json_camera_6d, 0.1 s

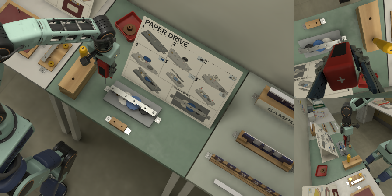R -151 -109 1679, -5 37 93, -84 -51 16, 41. Base. Camera 1746, 6 -37 -93
{"arm": {"position": [-0.151, -0.109, 1.679], "rotation": [-0.535, 0.777, -0.333, -0.844, -0.513, 0.158], "gripper": 0.041}, "base": [0.000, 0.000, 0.000]}

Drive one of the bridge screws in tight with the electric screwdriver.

{"arm": {"position": [-0.129, -0.102, 1.684], "rotation": [-0.535, 0.779, -0.328, -0.844, -0.510, 0.164], "gripper": 0.032}, "base": [0.000, 0.000, 0.000]}
